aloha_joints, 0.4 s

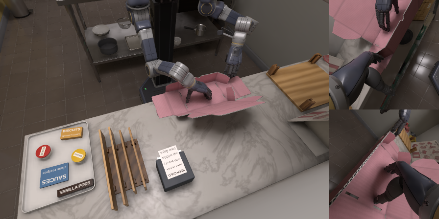R joints -4 52 -4 72 41 -103 -70, 563 -40 835, 19 2 -98, -1 100 2, 96, tips 14 -9 123, 21 102 125, 4 102 125, -12 102 122, -28 102 104. L joints 58 72 -68 112 71 -90 16, 440 195 871, -14 8 -99, -85 50 16, 96, tips 15 12 123, 21 -106 124, 4 -105 126, -13 -107 122, -28 -104 102. Torso joints 439. Base. Camera 1029 -406 1567, -52 20 -83, 33 94 3
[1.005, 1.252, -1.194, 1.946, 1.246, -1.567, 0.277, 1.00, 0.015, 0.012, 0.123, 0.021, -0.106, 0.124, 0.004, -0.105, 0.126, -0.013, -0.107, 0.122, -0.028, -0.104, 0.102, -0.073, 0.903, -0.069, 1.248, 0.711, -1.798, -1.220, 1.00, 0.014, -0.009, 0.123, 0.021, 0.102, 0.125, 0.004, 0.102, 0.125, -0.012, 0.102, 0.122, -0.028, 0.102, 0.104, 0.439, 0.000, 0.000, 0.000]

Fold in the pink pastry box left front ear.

[0.820, 1.300, -1.215, 1.892, 1.149, -1.555, 0.507, 1.00, 0.015, 0.013, 0.123, 0.021, -0.105, 0.124, 0.004, -0.107, 0.124, -0.013, -0.106, 0.121, -0.028, -0.105, 0.102, -0.073, 0.883, -0.077, 1.232, 0.698, -1.783, -1.234, 0.85, 0.018, -0.005, 0.124, 0.022, 0.098, 0.127, 0.004, 0.098, 0.127, -0.012, 0.103, 0.122, -0.028, 0.101, 0.104, 0.439, 0.000, 0.000, 0.000]
